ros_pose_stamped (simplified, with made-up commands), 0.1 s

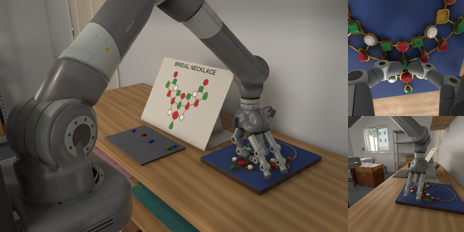R 644 2 830, -2 -6 -100, -23 -97 7, 6, tips 0 -17 158, 30 114 165, 0 13 160, -30 114 165. Camera -102 -517 1324, 60 71 -36, 76 -65 -3
pose: {position: {x: 0.6438, y: 0.0024, z: 0.8295}, orientation: {x: 0.992, y: -0.118, z: -0.004, w: 0.033}}
gripper: {position: 0.0063}
thumb: {thumb_x: 0.0000, thumb_y: -0.0169, thumb_z: 0.1583}
index: {index_x: 0.0303, index_y: 0.1144, index_z: 0.1653}
middle: {middle_x: 0.0000, middle_y: 0.0127, middle_z: 0.1602}
ring: {ring_x: -0.0303, ring_y: 0.1136, ring_z: 0.1651}

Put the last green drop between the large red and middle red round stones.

pose: {position: {x: 0.6439, y: 0.0025, z: 0.8299}, orientation: {x: 0.992, y: -0.118, z: -0.004, w: 0.033}}
gripper: {position: 0.0082}
thumb: {thumb_x: 0.0000, thumb_y: -0.0183, thumb_z: 0.1582}
index: {index_x: 0.0303, index_y: 0.1141, index_z: 0.1655}
middle: {middle_x: 0.0000, middle_y: 0.0147, middle_z: 0.1602}
ring: {ring_x: -0.0303, ring_y: 0.1137, ring_z: 0.1650}
